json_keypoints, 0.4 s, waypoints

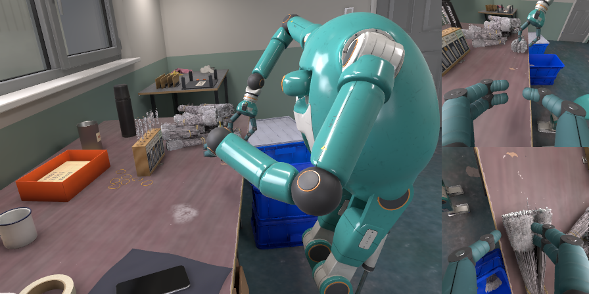R 327 -380 806, 36 25 -90, 92 -27 29, 48, tips 0 -33 146, 12 32 146, -12 32 147. L 383 -12 879, 0 -89 -46, -100 0 -1, 20, tips 0 19 130, 12 -18 131, -12 -18 131. Base. Camera 345 1010 1273, 5 -94 -35, -100 -2 -8
{"right": {"points": [283.6, -409.7, 914.0, 295.5, -370.6, 796.2, 358.0, -388.7, 816.1], "thumb": [0.0, -32.9, 145.9], "index": [11.5, 32.3, 146.2], "middle": [-11.5, 32.2, 146.8]}, "left": {"points": [383.3, 94.7, 933.5, 363.4, -12.1, 878.7, 403.2, -12.2, 879.0], "thumb": [0.0, 19.2, 129.9], "index": [11.5, -17.5, 130.8], "middle": [-11.5, -17.9, 131.2]}, "base": [0.0, 0.0, 0.000]}

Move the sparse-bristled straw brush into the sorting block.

{"right": {"points": [286.2, -394.3, 915.2, 298.3, -355.2, 797.4, 360.4, -373.2, 817.3], "index": [11.5, 32.6, 146.7], "middle": [-11.5, 31.9, 146.5]}, "left": {"points": [383.4, 94.6, 933.5, 363.5, -12.1, 878.6, 403.3, -12.3, 879.0], "thumb": [0.0, 19.9, 129.5], "index": [11.5, -17.4, 130.5], "middle": [-11.5, -17.8, 131.2]}}
